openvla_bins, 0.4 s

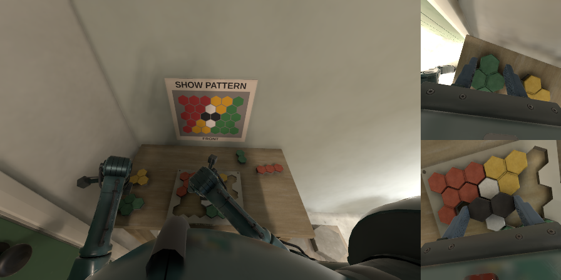R -12 188 592, 2 38 92, 100 4 -4, 81. L -349 221 564, -41 68 61, -7 -68 73, 50. Base. Head -11 44. Camera 606, 0 -72 -69

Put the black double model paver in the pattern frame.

128 128 128 128 128 128 164 127 129 129 127 127 127 115 128 128 128 128 128
